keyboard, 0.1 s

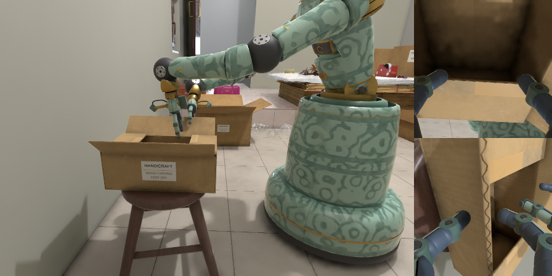R -52 197 749, -3 64 -77, -2 -77 -64, 19, tips 0 -14 97, 0 15 97. L -75 192 648, 19 98 -1, 3 0 100, 50, tips 0 31 96, 0 -30 97. Camera 613, 1 31 95, 100 -2 0

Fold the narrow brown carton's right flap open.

R> f3 s4 x9 thumb 0 2 0 index 0 -1 0 L> d4 f7
